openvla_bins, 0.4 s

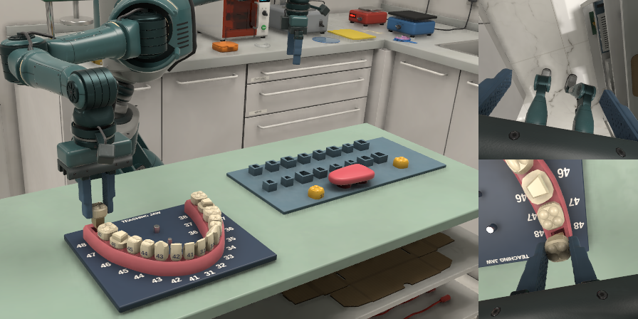R -239 81 1008, -5 92 40, -79 20 -57, 27. L 160 -307 1761, -5 92 39, 7 39 -92, 110. Base. Camera 560, 5 -92 -39

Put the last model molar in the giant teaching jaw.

127 145 135 128 128 128 0 128 128 128 128 128 128 255 128 128 128
